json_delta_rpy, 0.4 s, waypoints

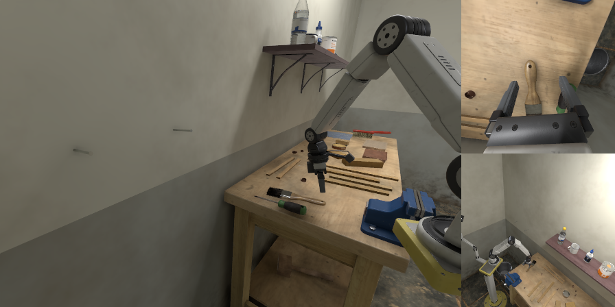R 287 -373 91, -25 3 -97, 6 100 1, 68. Camera 443 409 440, 22 -92 -32, -97 -25 3

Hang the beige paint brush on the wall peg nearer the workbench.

{"arm": {"position": {"x": 10.0, "y": -18.9, "z": -20.5}, "rotation": {"roll": -0.9, "pitch": 0.0, "yaw": -4.8}}}
